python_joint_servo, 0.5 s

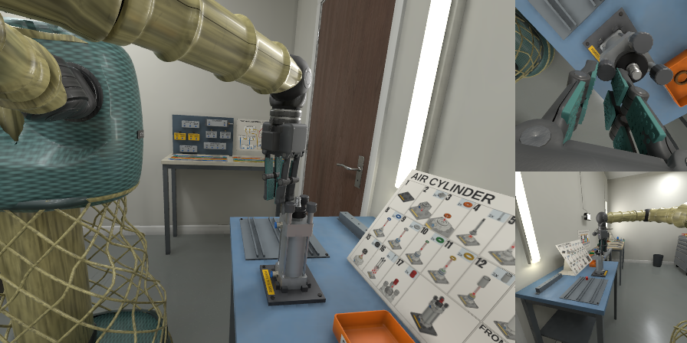R joints 118 73 63 121 97 86 13, 599 -391 221, 0 0 -100, 55 -84 0, 20. Torso joints 716. Base. Camera 471 -862 376, 16 96 -22, 99 -15 6
arm.servo_j([2.059, 1.274, 1.097, 2.114, 1.686, 1.497, 0.221])
arm.gripper.move(0.020)
torso.move(0.716)
base.move(0.000, 0.000, 0.000)

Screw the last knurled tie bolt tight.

arm.servo_j([2.075, 1.262, 1.076, 2.122, 1.691, 1.485, 0.692])
arm.gripper.move(0.012)
